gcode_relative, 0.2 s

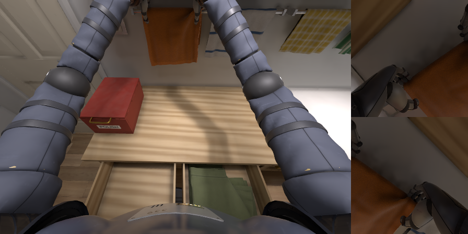R 804 -91 606, 62 -2 -79, 78 -2 62, 55, tips 15 12 124, 21 82 125, 5 82 125, -13 81 121, -27 83 109. L 812 128 606, 61 -2 -79, -79 2 -61, 55, tips 15 -12 124, 21 -82 125, 4 -82 125, -13 -80 121, -27 -82 109. Base. Head 0 52. Camera 124 0 731, 62 0 -79, 0 -100 0

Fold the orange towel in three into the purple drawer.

T1 G91 G1 X4.4 Y0.0 Z1.6 A0.0 B0.0 C0.0 S52.5
T1 M100 (index) -1.0 -0.8 0.5
T1 M100 (middle) -1.2 -0.8 -0.6
T1 M100 (little) 0.1 -1.2 0.0
T2 G91 G1 X5.0 Y0.1 Z-0.1 A0.0 B0.0 C0.0 S48.6
T2 M100 (index) 0.0 1.0 0.0
T2 M100 (middle) 0.0 2.1 0.2
